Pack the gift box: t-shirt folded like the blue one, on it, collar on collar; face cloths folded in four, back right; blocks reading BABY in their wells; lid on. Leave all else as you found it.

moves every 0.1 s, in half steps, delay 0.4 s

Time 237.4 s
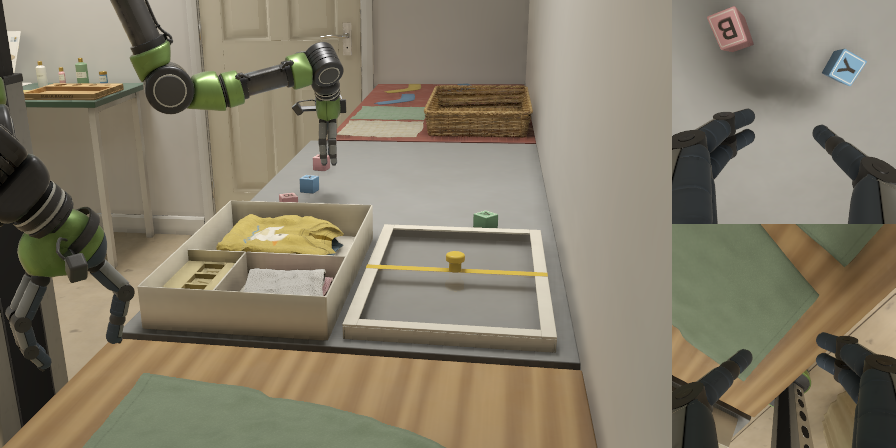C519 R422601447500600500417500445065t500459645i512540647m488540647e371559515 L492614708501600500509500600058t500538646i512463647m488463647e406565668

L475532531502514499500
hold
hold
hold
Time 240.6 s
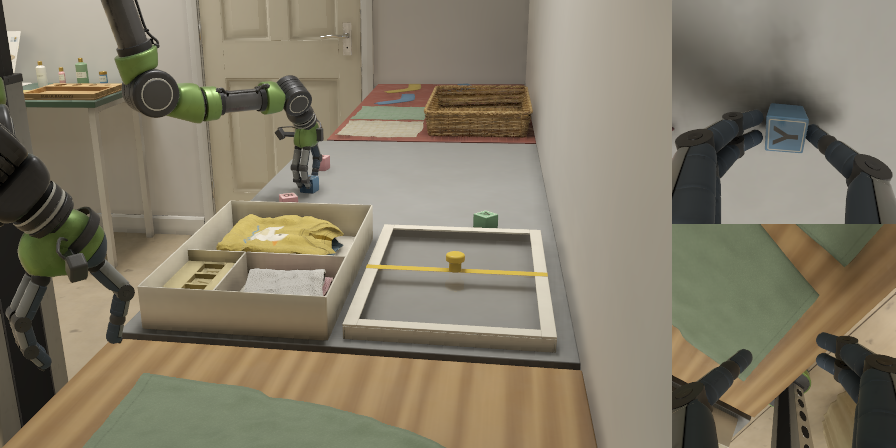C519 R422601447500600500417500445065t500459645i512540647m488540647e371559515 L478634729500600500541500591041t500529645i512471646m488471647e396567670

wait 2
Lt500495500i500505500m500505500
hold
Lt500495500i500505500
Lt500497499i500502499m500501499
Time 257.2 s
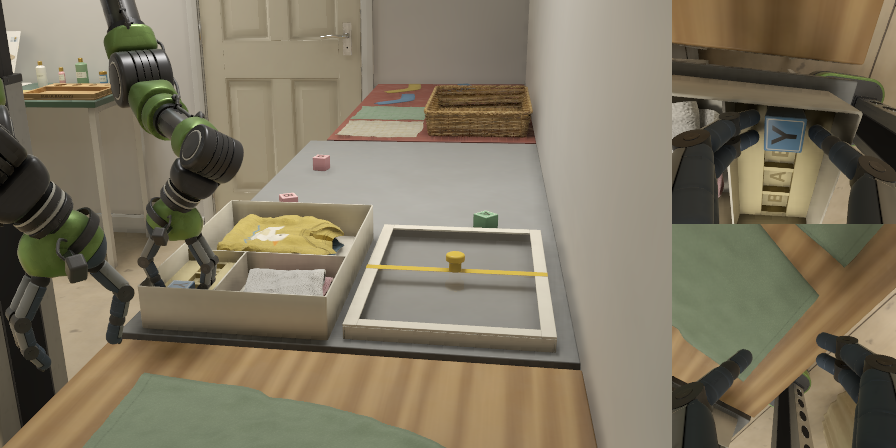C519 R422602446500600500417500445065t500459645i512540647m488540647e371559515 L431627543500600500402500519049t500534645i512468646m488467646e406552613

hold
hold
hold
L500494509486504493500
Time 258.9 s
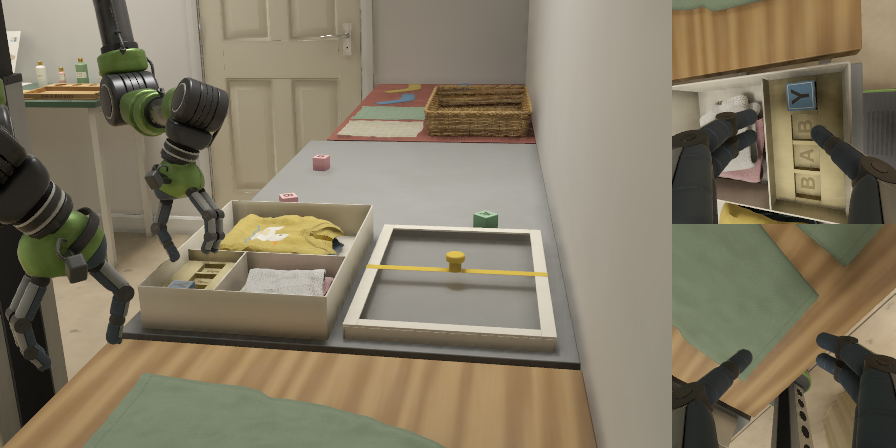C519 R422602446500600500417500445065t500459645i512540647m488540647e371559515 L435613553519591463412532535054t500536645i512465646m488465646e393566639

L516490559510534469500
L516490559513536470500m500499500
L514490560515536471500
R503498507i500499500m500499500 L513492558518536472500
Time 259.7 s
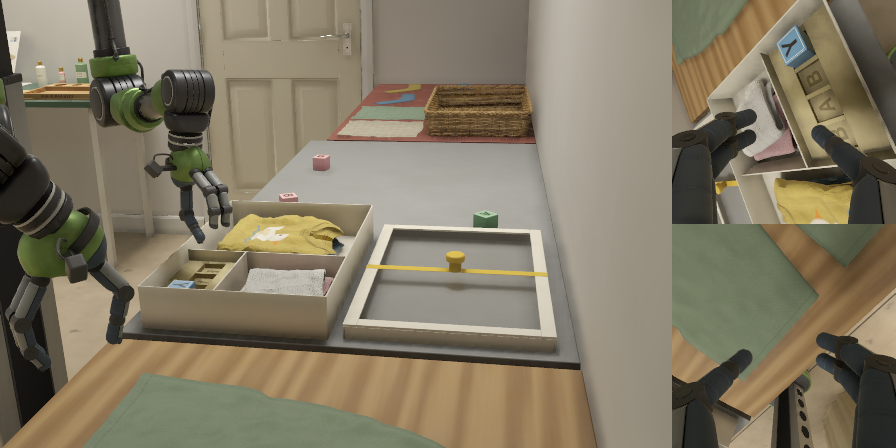C519 R422602446500600500417500445065t500459645i512540647m488540647e371559515 L440610569531582452445557561055t500537645i512465646m488464646e384569655

R593506583i500499500 L509496544522538475500
R593506585 L505498540522538477500t500501500i500499500
R590506587t500501500m500499500 L499500538523536478500
R588506587499498498500 L492500536525536482500
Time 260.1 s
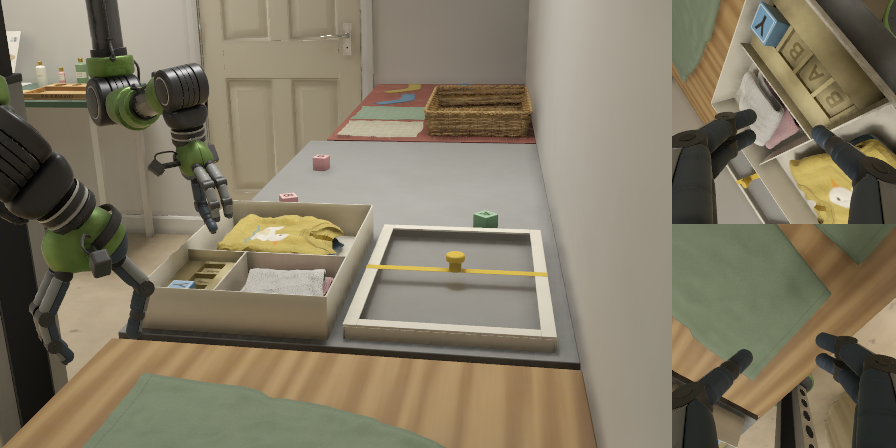C519 R428602452500600500417500445064t500459645i512540647m488540647e373560517 L442609577534582454467556576055t500537645i512465646m488464646e381569659

R587506590t500504500i500497500m500497500 L483500536526538484500
R587508595t500501500i500499500m500499500 L477500537526540486500
R583508596 L469502538525542488500
R581508597 L465502538527542492500
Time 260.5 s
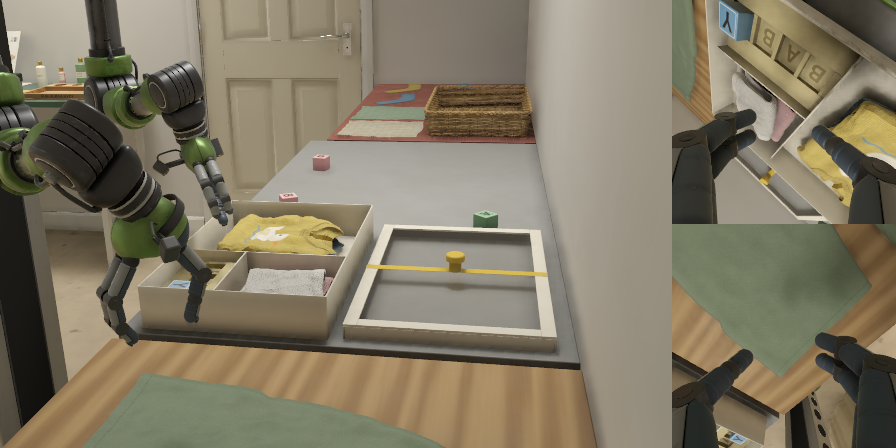C519 R443603464500600500417500444063t500460645i512539647m488540647e377561522 L444608583535583457490550586056t500537645i512464646m488464646e378569663

R578508599 L460504538526542495500
R577508601 L457504535524540496500m500499500
R573510603 L453504532525542497500
R570510602i500499500m500499500 L450504531526542499500
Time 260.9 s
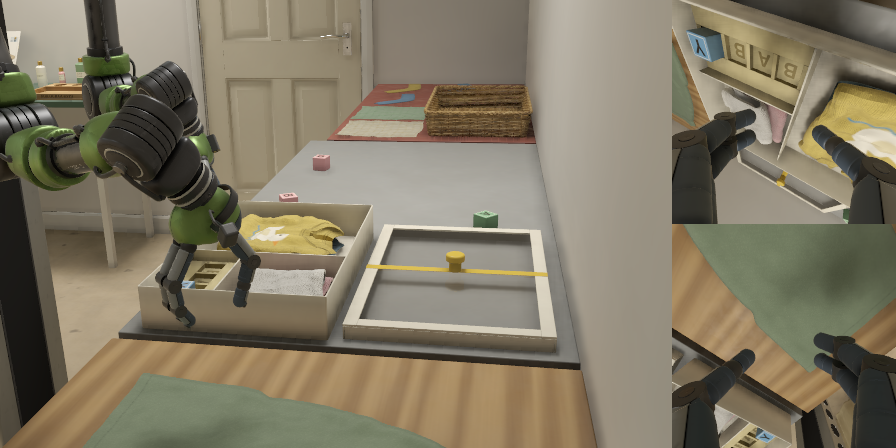C519 R457605478500600500418500443059t500462645i512538647m488538647e381562527 L441609589533586461512537592056t500538645i512464646m488464646e376569667

R568510601 L451504527524542500500
R568510601 L450506525525542502500
R567510604 L450506520523544503500
R565512604 L451506518524544504500
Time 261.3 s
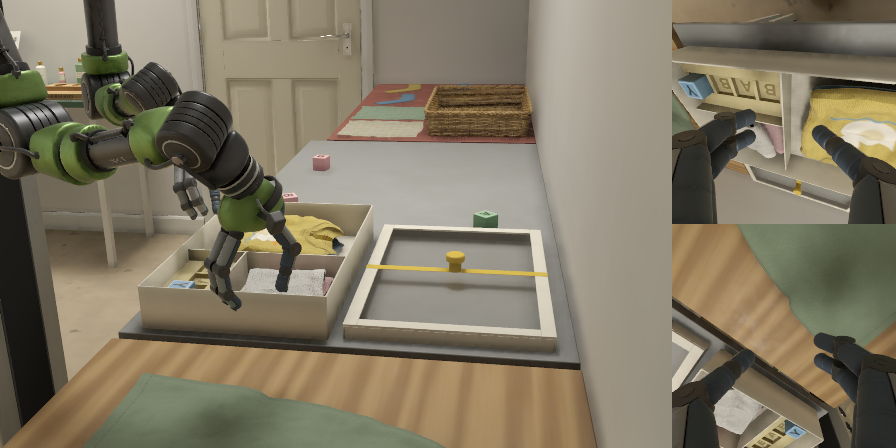C519 R469606493500600500418500443060t500461645i512538647m488538647e384562532 L434610594527590466534524591057t500538645i512464646m488464646e373568672

R564512607 L452506515525544506500
R562514608t500501500 L454506514523542507500
R562512608 L451508513524542509500
R560514609 L449508512524542509500
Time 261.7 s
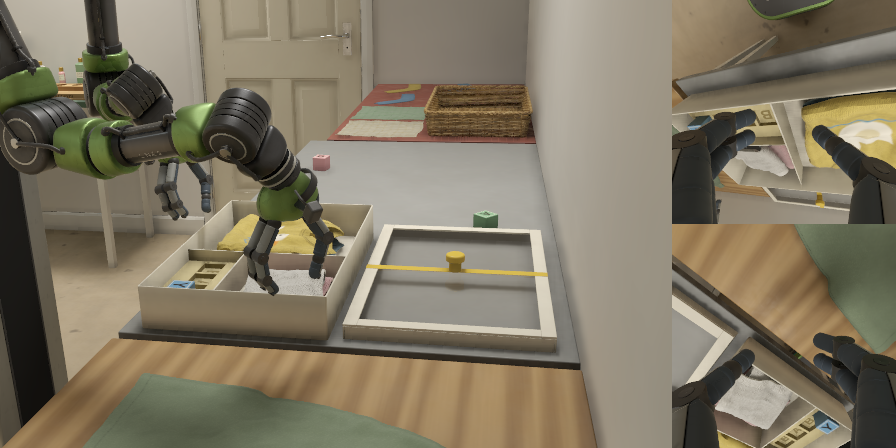C519 R480608508500600500418500443059t500461645i512537647m488538647e388561536 L427611598520594473554512583057t500538645i512464646m488463646e373567677

R559514611 L449510512525542511500
R558514612 L449510512525540511500
R553514612 L447510513522540510500
R550514611 L444512512519542509500
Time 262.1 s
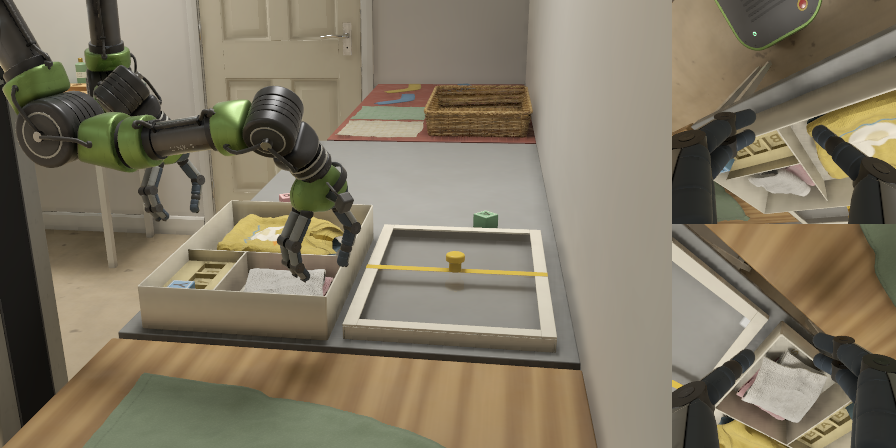C519 R490610525500600500418500443059t500462645i512537647m488537647e393560541 L420612600512598482572504570057t500538645i512464646m488463646e373567680

R546516611 L438514513514544507500
R543514605 L438514513509544505500
R529510579 L452510511505534502500
R517504547
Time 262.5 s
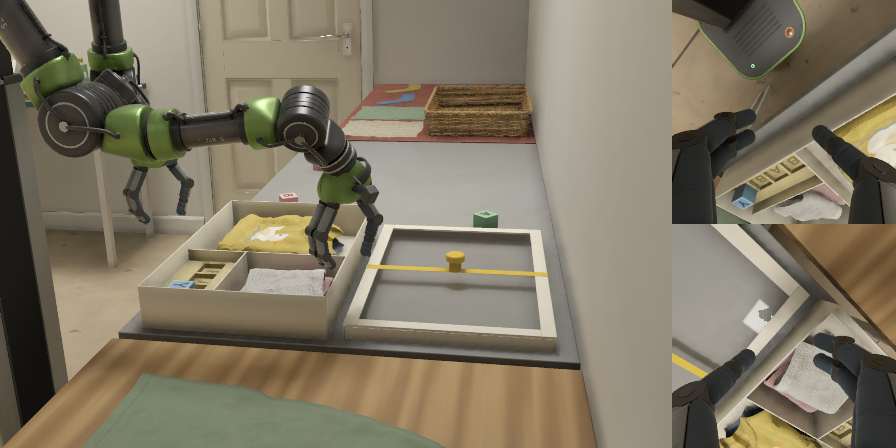C519 R500613542500600500418500443058t500462645i512537647m488537647e400557546 L412613603504600493585500553057t500538645i512464646m488463646e375567680

hold
hold
hold
hold
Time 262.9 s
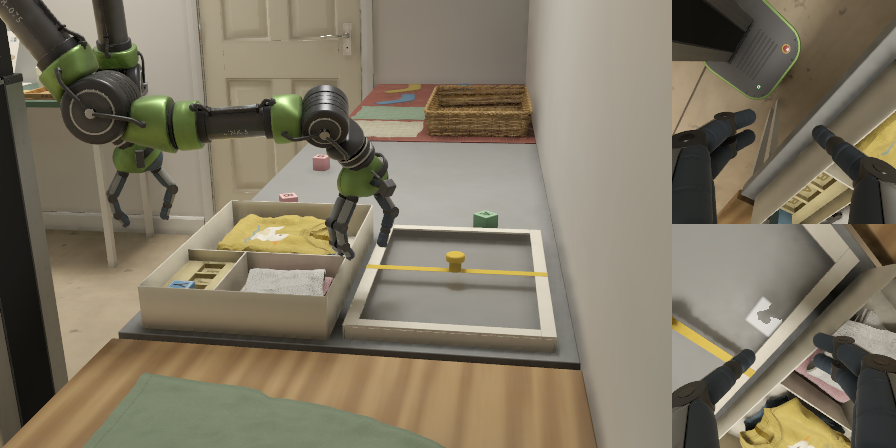C519 R506615556500600500418500443058t500462645i512537647m488537647e406553551 L404615604500600499594500534057t500538645i512464646m488463646e377566685

hold
hold
R499498498 L496500500
hold
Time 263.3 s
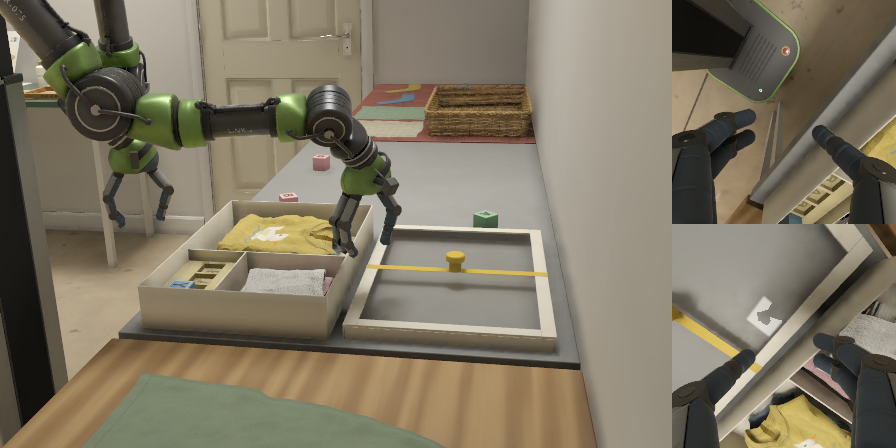C519 R508616560500600500418500443058t500462645i512537647m488537647e407553552 L401616605500600500596500529057t500538645i512464646m488463646e378566686

R498498496
hold
L497500499
hold
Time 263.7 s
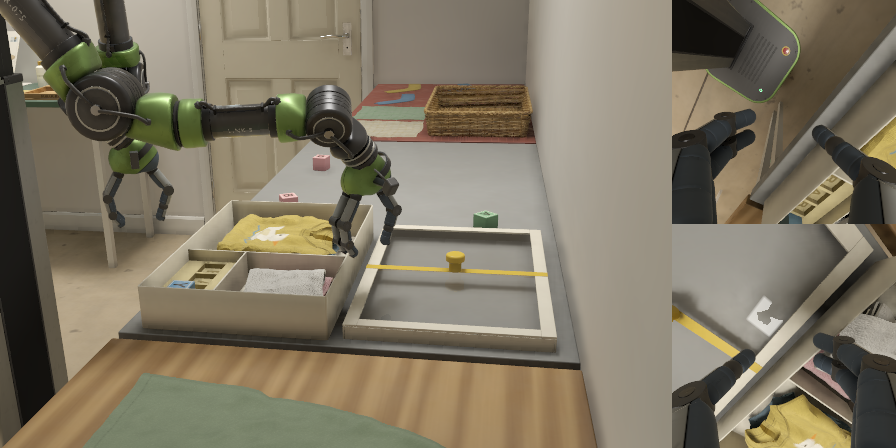C519 R508616560500600500418500443058t500462645i512537647m488537647e407553552 L401616605500600500596500529057t500538645i512464646m488463646e378566686

hold
B501502500
B504508500
B508516500
B512526500
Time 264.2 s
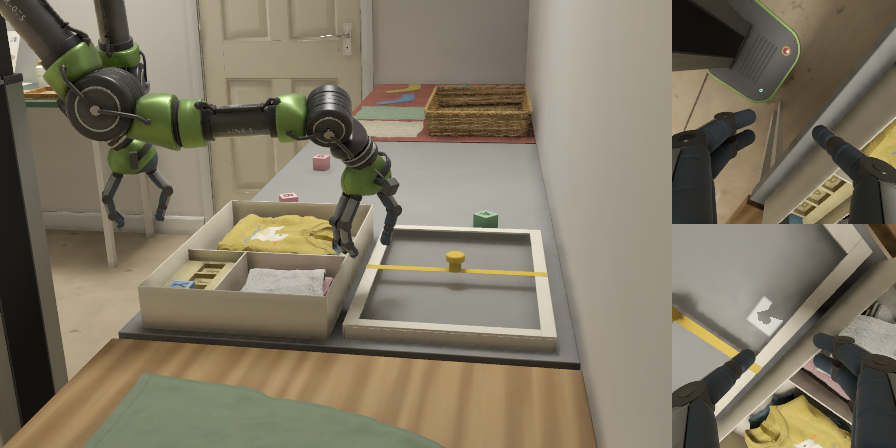C519 R508616560500600500418500443058t500462645i512537647m488537647e407553552 L401616605500600500596500529057t500538645i512464646m488463646e378566686

B515534500
R501500508 B519542499
B522548499
B525554500
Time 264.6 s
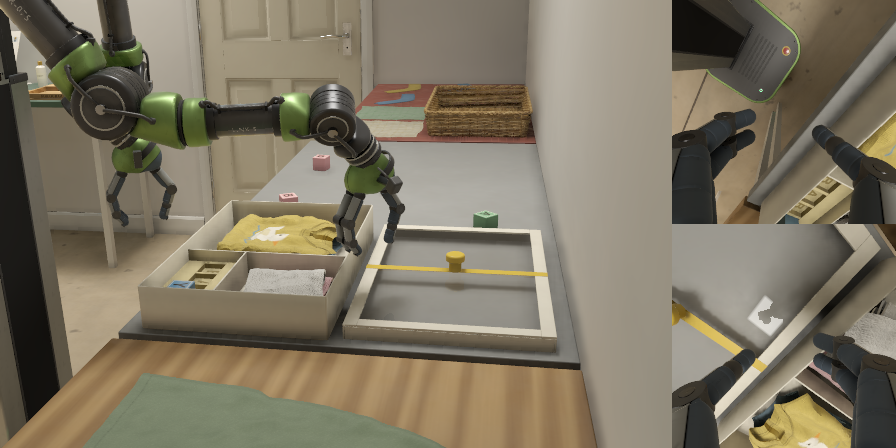C519 R510616562500600500418501443058t500462645i512537647m488537647e409553554 L403616608500600501596499529057t500538645i512464646m488463646e380566688

B527558500
B529561499
B530564499
B530565500
